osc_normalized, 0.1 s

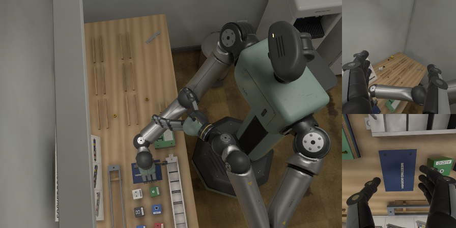R 586 -54 65, -1 0 -100, 30 95 -1, 87, tips 0 -52 146, 23 53 147, 0 53 147, -23 53 147. L 424 -106 622, 31 -92 -24, -94 -33 4, 126, tips 0 76 145, 23 -74 147, 0 -74 147, -23 -74 147. Base. Camera 626 278 1758, -15 -30 -94, -88 47 -1

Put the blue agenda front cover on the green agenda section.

[-0.003, -0.003, 0.000, 0.000, 0.000, 0.000, -0.50, 0.000, -0.006, -0.001, 0.000, 0.000, 0.000, 0.000, 0.000, 0.000, 0.000, 0.000, 0.000, 0.000, 0.000, 0.000, 0.000, 0.000, 0.000, -1.00, 0.000, 0.000, 0.000, 0.000, 0.000, 0.000, 0.000, 0.000, 0.000, 0.000, 0.000, 0.000, 0.000, 0.000, 0.000]
